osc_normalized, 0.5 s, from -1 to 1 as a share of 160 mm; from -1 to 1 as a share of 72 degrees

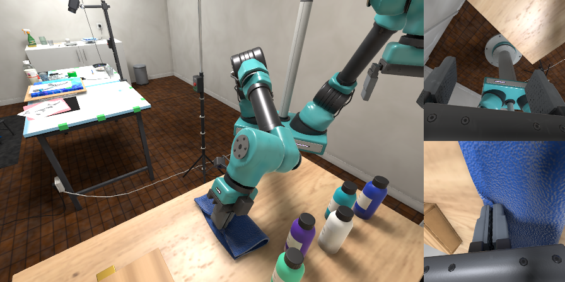R 858 -50 973, 34 -26 -90, -72 54 -43, 3. L 592 248 1225, 0 0 -100, 0 -100 0, 94. Camera 1147 55 1396, -77 -33 -55, -40 92 0

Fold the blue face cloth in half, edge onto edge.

[0.000, 0.001, 0.001, 0.000, 0.000, 0.000, 0.60, 0.000, 0.000, 0.000, 0.000, 0.000, 0.000, -1.00]
